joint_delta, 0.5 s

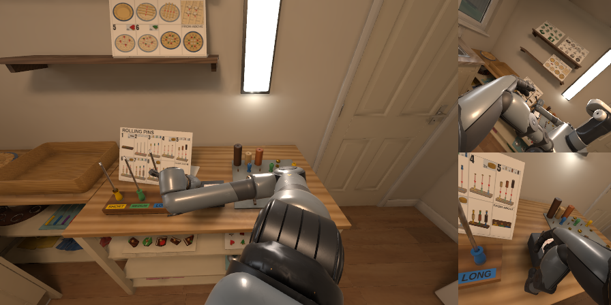R joints 1 67 -21 126 25 -102 138, 474 -413 134, 29 4 -96, -6 -100 -6, 20, tips 17 21 108, 26 71 109, 6 44 75, -13 40 66. L joints 16 59 68 114 -39 102 -105, 169 295 632, -27 -93 -24, -96 28 -1, 96, tips 17 13 122, 29 -106 123, 6 -107 125, -18 -107 121. Torso joints 669. Base. Head -62 34. Camera 92 -78 662, 39 -73 -56, -88 -47 0

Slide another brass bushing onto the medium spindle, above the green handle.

R346513673460535494552501t500500500i500500500m500500499r500500500 L500500500500500500500500t500500500 B500500500 E501500
